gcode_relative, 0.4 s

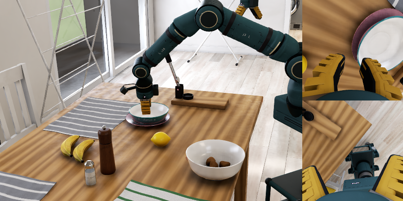R 543 59 403, 0 0 -100, 0 -100 0, 87. L 455 616 115, 20 -15 -97, 86 -45 25, 29. Camera -1008 1230 770, 85 -37 -37, -41 -91 -4

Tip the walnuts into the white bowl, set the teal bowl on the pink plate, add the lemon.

T2 G91 G1 X-86.3 Y12.7 Z6.1 A-1.6 B11.0 C5.0 S75.2
